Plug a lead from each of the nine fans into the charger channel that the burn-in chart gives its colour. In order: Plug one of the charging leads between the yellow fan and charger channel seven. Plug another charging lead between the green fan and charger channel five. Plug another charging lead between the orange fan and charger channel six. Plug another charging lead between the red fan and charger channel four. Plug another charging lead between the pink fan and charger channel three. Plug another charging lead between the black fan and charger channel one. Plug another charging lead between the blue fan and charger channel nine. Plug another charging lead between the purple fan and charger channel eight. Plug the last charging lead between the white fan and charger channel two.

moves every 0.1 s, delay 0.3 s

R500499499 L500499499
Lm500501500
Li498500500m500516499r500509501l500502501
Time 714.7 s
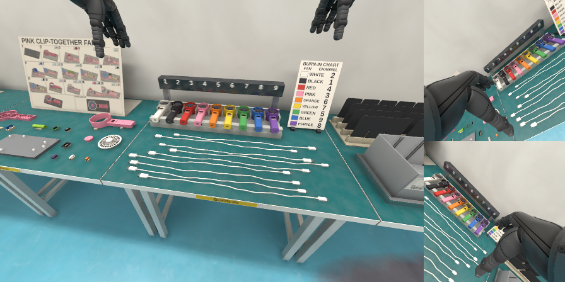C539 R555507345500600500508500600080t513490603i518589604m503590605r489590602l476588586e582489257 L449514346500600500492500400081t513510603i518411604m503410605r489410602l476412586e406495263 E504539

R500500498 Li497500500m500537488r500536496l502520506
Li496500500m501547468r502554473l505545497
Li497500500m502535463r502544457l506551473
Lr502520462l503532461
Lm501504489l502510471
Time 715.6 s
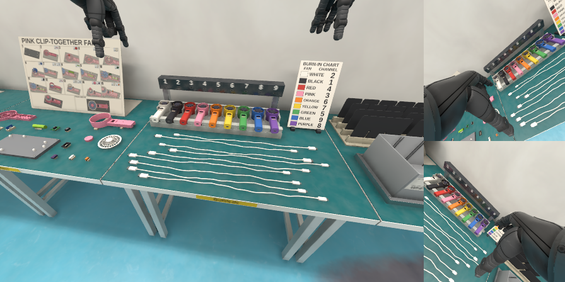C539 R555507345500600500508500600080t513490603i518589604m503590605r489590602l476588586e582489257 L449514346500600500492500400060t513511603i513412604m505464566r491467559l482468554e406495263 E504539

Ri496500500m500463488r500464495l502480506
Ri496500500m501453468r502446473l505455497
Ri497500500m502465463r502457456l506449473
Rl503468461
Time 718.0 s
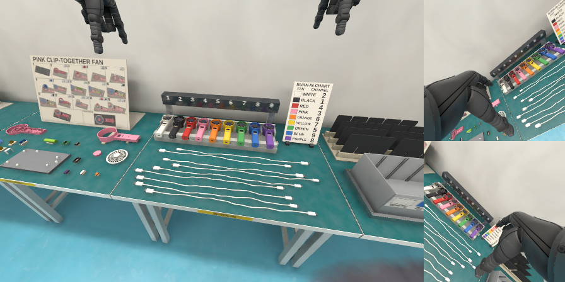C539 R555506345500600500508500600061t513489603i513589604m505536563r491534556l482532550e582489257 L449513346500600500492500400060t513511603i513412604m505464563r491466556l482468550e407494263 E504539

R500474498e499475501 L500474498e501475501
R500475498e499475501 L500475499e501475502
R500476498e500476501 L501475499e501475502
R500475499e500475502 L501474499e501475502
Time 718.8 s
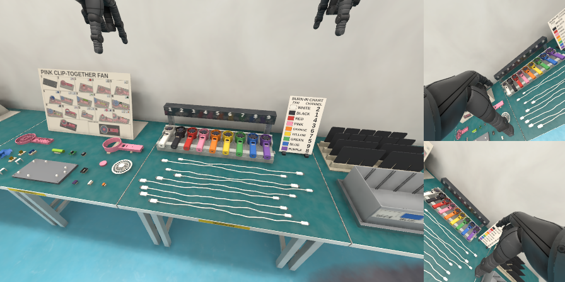C539 R555506345500600500508500600061t513489603i513589604m505536563r491534556l482532550e582489257 L449513346500600500492500400060t513511603i513412604m505464563r491466556l482468550e407494263 E504539

R500476498e500475501 L500476498e500475501
R500480499e502476501 L500479499e499476501
R500485499e502481500 L500485499e499481501
Re501489501
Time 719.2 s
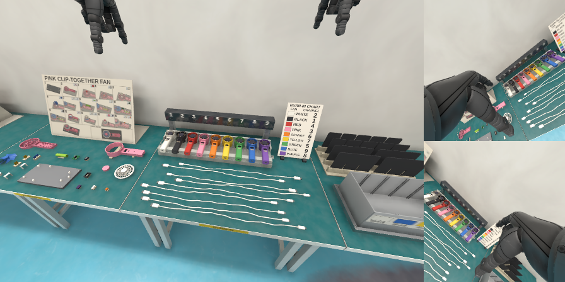C539 R555506345500600500508500600061t513489603i513589604m505536563r491534556l482532550e582490257 L449513345500600500492500400060t513511603i513412604m505464563r491466556l482468550e407495263 E504539

R501496498
hold
hold
hold
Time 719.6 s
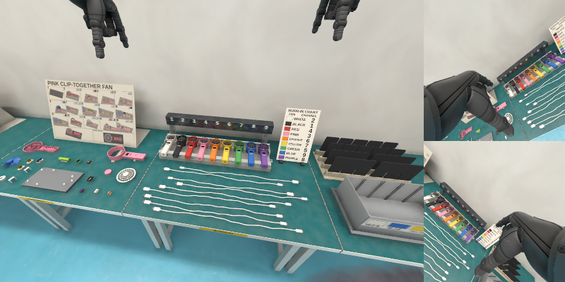C539 R555508345500600500508500600061t513489603i513589604m505536563r491534556l482532550e582490257 L449515346500600500492500400060t513511603i513412604m505464563r491466556l482468550e406495263 E504539

L501498498
B503500500
B509500498
B518500497
B527500495
B535500494
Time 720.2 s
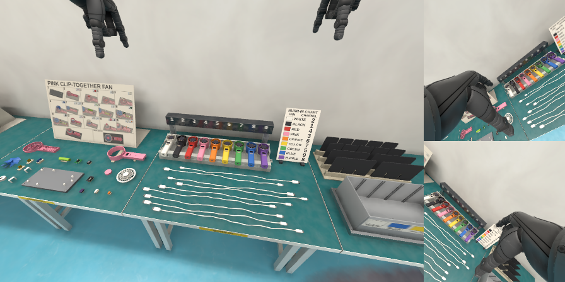C539 R555507345500600500508500600061t513489603i513589604m505536563r491534556l482532550e582489257 L449514346500600500492500400060t513511603i513412604m505464563r491466556l482468550e406495263 E504539

B541499493
B546499492
B550500492
B553500491
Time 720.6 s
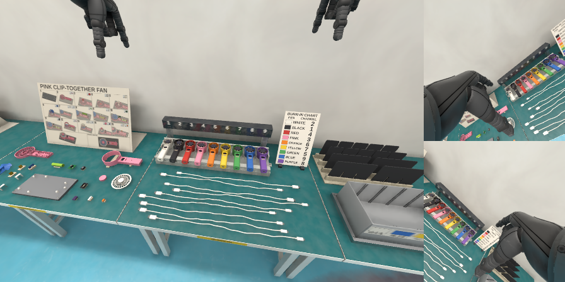C539 R555507346500600500508500600061t513489603i513589604m505536563r491534556l482532550e582490259 L449514346500600500492500400060t513511603i513412604m505464563r491466556l482468550e406495265 E504539

B554499491
B554499491
B552499491
B549500491
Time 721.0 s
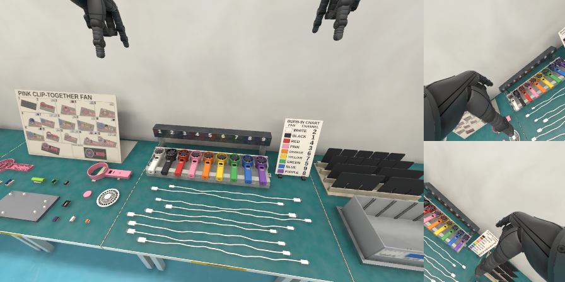C539 R555507346500600500508500600061t513489603i513589604m505536563r491534556l482532550e582489257 L449515346500600500492500400060t513511603i513412604m505464563r491466556l482468550e406495263 E504539

B545500493
B539500494
B532499495
B525500495
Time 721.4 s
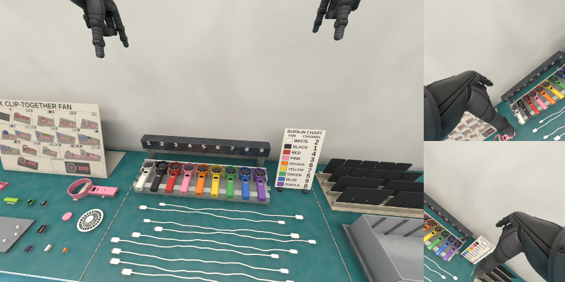C539 R555508345500600500508500600061t513489603i513589604m505536563r491534556l482532550e582489256 L449515345500600500492500400060t513511603i513412604m505464563r491466556l482468550e406494262 E504539

B516500497
B507500499
hold
hold
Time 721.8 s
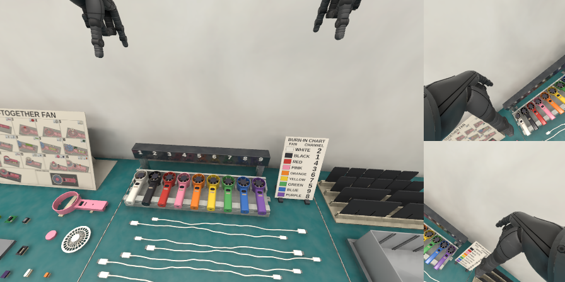C539 R555507345500600500508500600061t513489603i513589604m505536563r491534556l482532550e583489255 L449515345500600500492500400060t513511603i513412604m505464563r491466556l482468550e406494261 E504539

hold
R500501502
hold
hold
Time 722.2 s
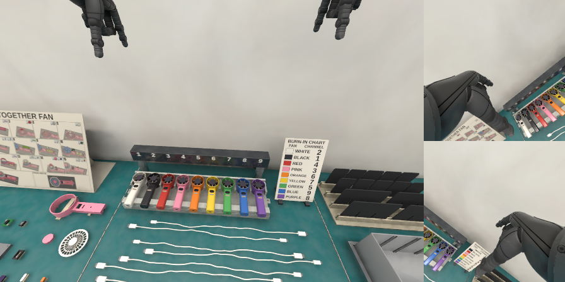C539 R555507345500600500508500600061t513489603i513589604m505536563r491534556l482532550e583489256 L449514345500600500492500400060t513511603i513412604m505464563r491466556l482468550e406494262 E504539

hold
hold
hold
hold
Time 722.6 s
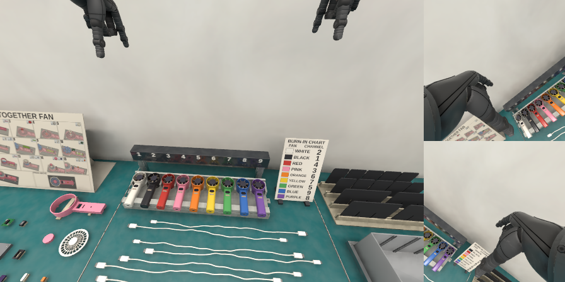C539 R555508346500600500508500600061t513489603i513589604m505536563r491534556l482532550e582489257 L449515346500600500492500400060t513511603i513412604m505464563r491466556l482468550e406495263 E504539

hold
E500501
E496513
E490537
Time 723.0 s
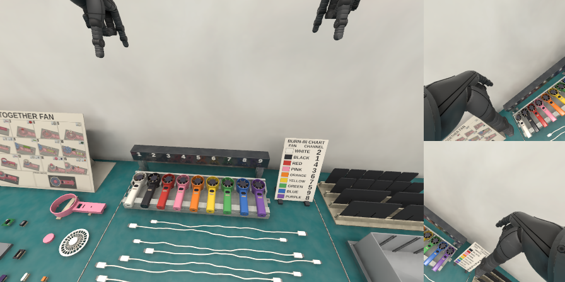C539 R555507345500600500508500600061t513489603i513589604m505536563r491534556l482532550e582489257 L449514345500600500492500400060t513511603i513412604m505464563r491466556l482468550e406495263 E504539

E484560
E483567
E487550
hold
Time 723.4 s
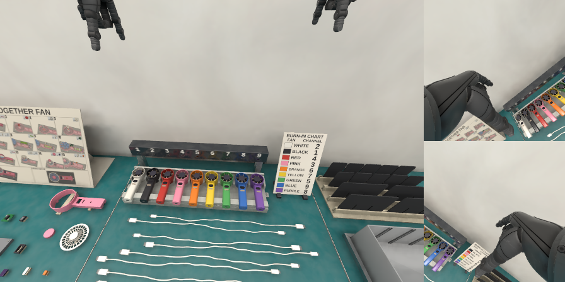C541 R554507346500600500507500600061t513489603i513589604m505536563r491534556l482532550e582489258 L448514345500600500492500400060t513511603i513412604m505464563r491466556l482468550e406494262 E504540

hold
hold
hold
hold
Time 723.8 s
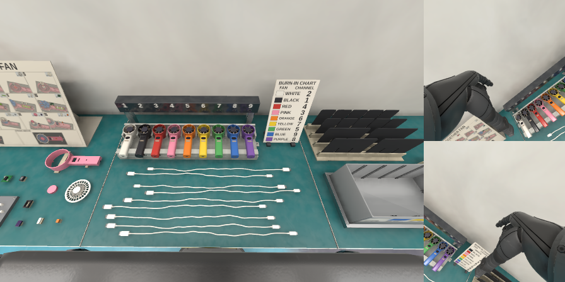C555 R546501354500600500500500600061t513489603i513589604m505536563r491534556l482532550e580483268 L440508346500600500499500400060t513511603i513412604m505464563r491466556l482468550e403488260 E500555

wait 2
L501500499
L505502499500502500500
L510505500499505500500
L516509502499509501500e500506513
L523512503498512501500e500510518
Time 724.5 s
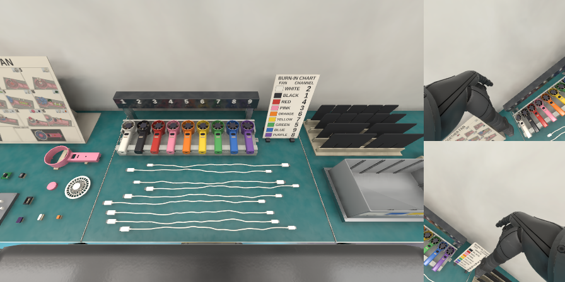C556 R545501354500600500500500600061t513489603i513589604m505536563r491534556l482532550e580483268 L440508346500600500499500400060t513511603i513412604m505464563r491466556l482468550e403488260 E500556

L529516504498515500500e499513522
L534519503498518499500e499516525
L538521502498521498500e498520528
L540522500499523497500e497524530
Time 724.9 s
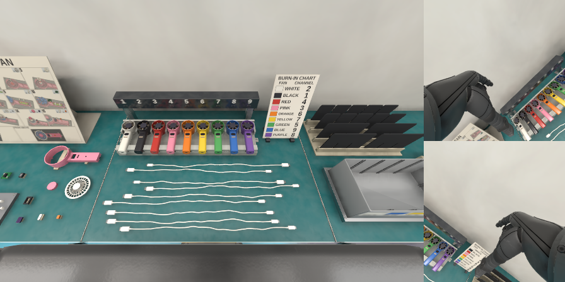C556 R545501354500600500500500600061t513489603i513589604m505536563r491534556l482532550e580483268 L446511347499600498488498401060t513511603i513412604m505464563r491466556l482468550e403490264 E500556

L542523498500525495500e497529532
L543522496501527494500e496534533
L542521494501528492500e496539534
L538518493503528490500e496544533
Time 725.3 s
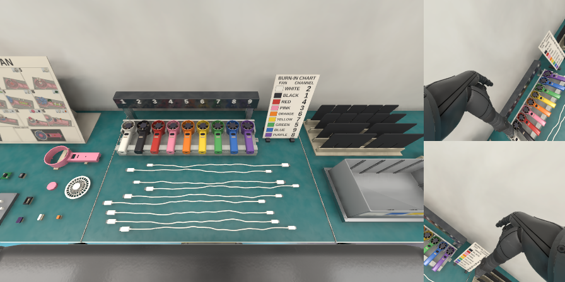C556 R545501354500600500500500600061t513489603i513589604m505536563r491534556l482532550e579483268 L459519348500600496463496407060t513511603i513412604m505464563r491466556l482468550e403496273 E500556

L532517494504527487500e495550530
L526516495506525486500e495554527
L519517498508522486500e495559524
L511520501509519486500e496565521
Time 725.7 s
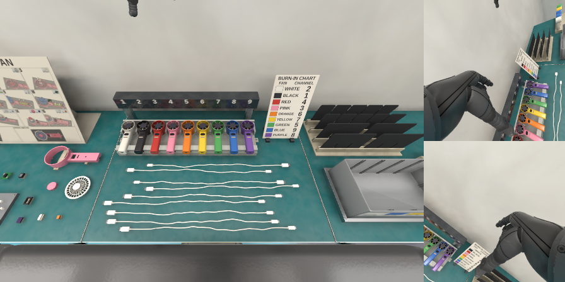C556 R545501354500600500500500600061t513489603i513589604m505536563r491534556l482532550e580483268 L474526346508600497434503425060t513511603i513412604m505464563r491466556l482468550e402508284 E500556

L503524506510515486500e496568515
L495528510511511487500e496571509
L488532513512507488500e498573502
L481537515512503489500e498572495
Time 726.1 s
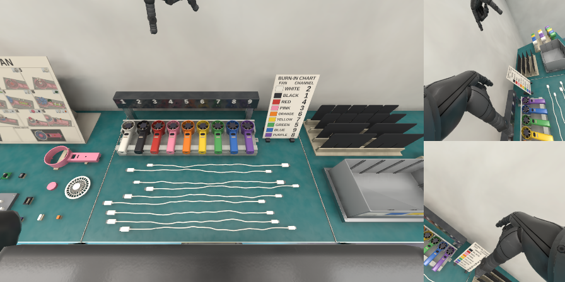C556 R545501354500600500500500600061t513489603i513589604m505536563r491534556l482532550e580483268 L481533347524597503419521446060t513511603i513412604m505464563r491466556l482468550e400528293 E500556

L474544515512499491500e498573487
L469551514511497493500e499571480
L465559511510495496500e500570472
L462565506508493498500e500566465
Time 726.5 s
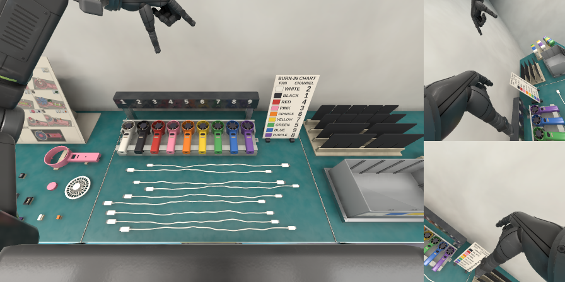C556 R545501354500600500500500600061t513489603i513589604m505536563r491534556l482532550e580483268 L477544352538591514419540457060t513511603i513412604m505464563r491466556l482468550e399553294 E500556

L458570501507491501500e501562459
L455573496506490504500e501556454
L451574491504489507500e502549449
L448573485503488510500e502542446
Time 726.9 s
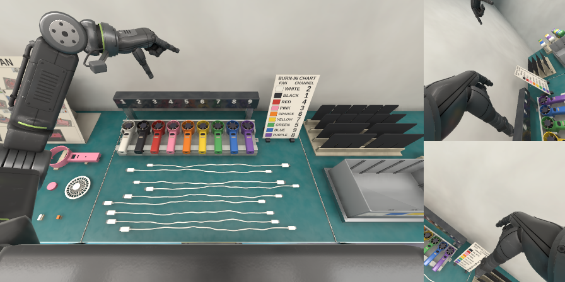C556 R545501354500600500500500600061t513489603i513589604m505536563r491534556l482532550e580483268 L464565356542586527425550457060t513511603i513412604m505464563r491466556l482468550e398578285 E500556

L445571478502488512500e501534443
L444568472501488514500e500528442
L443563467499489516500e500521443
L444558463498489517500e500514445
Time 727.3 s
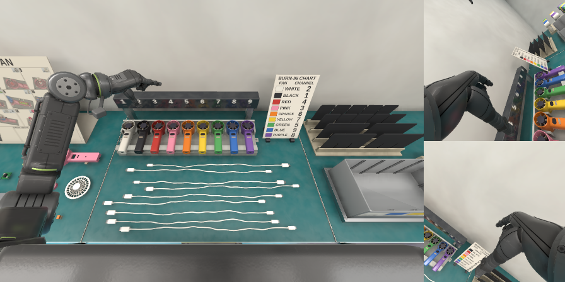C556 R545501354500600500500500600061t513489603i513589604m505536563r491534556l482532550e580483268 L449588355533587537427548451060t513511603i513412604m505464563r491466556l482468550e398596267 E500556

L445552460497490518500e500508447
L448545459496492518500e499504450
L451539458496493517500e499500455
L455532459495494516500e499497459
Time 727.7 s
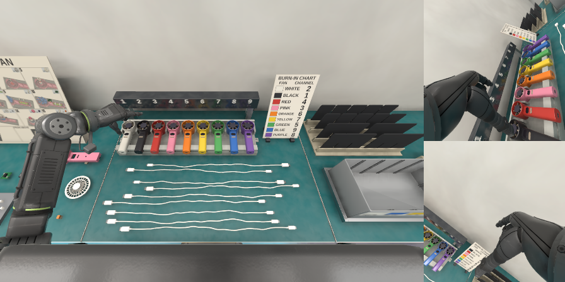C556 R545501354500600500500500600061t513489603i513589604m505536563r491534556l482532550e580483268 L425614343509591540428534440060t513511603i513412604m505464563r491466556l482468550e398605246 E500556

L460526462495495515500e500495464
L466520465495497514500e500494469
L472515470496498512500
L477511475496498510500
